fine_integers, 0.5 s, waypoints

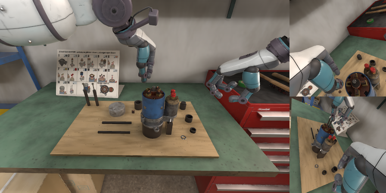R 623 -258 207, 1 -1 -100, 68 73 0, 7, tips 24 39 134, 26 78 136, 9 54 93. L 704 6 257, 2 -6 -100, -92 38 -4, 5, tips 22 -40 153, 24 -77 155, 9 -54 93. Base. Camera 256 2 436, 86 2 -52, 2 -100 0
62265,-25840,20730,11414,29177,-52,660,2411,3897,13352,2616,7759,13571,877,5434,9251,70386,625,25664,17305,-25996,871,544,2179,-3972,15338,2350,-7665,15525,892,-5447,9299,0,0,0

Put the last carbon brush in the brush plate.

62277,-25842,20727,11415,29182,-66,658,2417,3902,13352,2603,7753,13562,877,5439,9267,78559,7881,10557,21534,-20090,3903,530,2156,-3952,15338,2353,-7710,15515,892,-5453,9230,-6,0,2
